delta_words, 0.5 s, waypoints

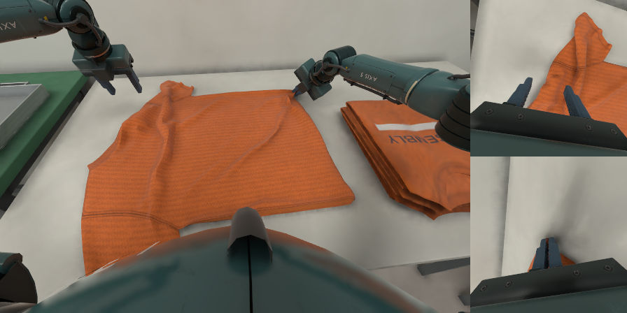R 222 380 625, -19 77 61, 60 58 -55, 4. L -311 296 500, -3 95 32, 99 -1 12, 63. Base. Head 3 50. Camera 1200, 0 77 64, 100 0 0

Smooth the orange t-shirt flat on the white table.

R down 1 tipaway 0 close 3 L left 9 down 4 near 37 tipnear 6 tipright 1 open 3 B500500500 E500499
